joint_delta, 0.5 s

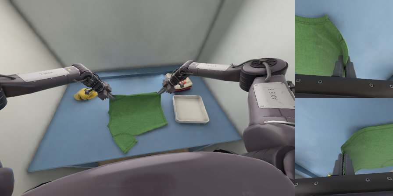R joints 90 41 -121 71 -36 35 -137, 589 -183 103, 5 56 -82, -100 2 -4, 2. L joints 98 33 -126 76 -43 26 50, 589 167 113, 4 -35 -94, 100 0 4, 4. Torso joints 787. Base. Camera 131 -11 689, 58 -9 -81, -16 -99 0

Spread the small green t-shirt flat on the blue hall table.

R502505500508499496500501 L502504500507500497500499 B572500499
